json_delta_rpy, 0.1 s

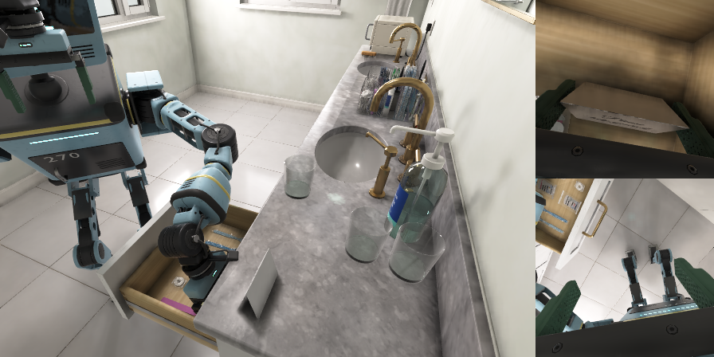R 424 80 454, 0 0 -100, 0 -100 0, 110. L 718 317 29, 33 35 -88, 72 -70 0, 110. Camera 1072 252 674, -73 32 -61, 39 92 2

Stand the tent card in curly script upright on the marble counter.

{"left": {"position": {"x": -0.8, "y": -0.1, "z": 0.4}, "grip": 0.85}}
